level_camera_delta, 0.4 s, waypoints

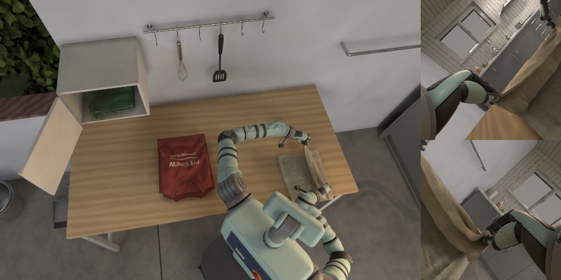R 579 1419 459, 42 88 21, 79 -47 40, 0, tips 13 35 103, 19 45 105, 7 44 104. L 515 1403 715, 46 88 -5, -88 47 9, 0, tips 15 -37 105, 19 -44 106, 3 -37 104. Base. Camera 2335, 0 89 46, 100 0 0

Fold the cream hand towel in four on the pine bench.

R469533494504500491500t505531481i496478487m497490494 L466535493498500490500t499480492i498518492m501504498 B500500500
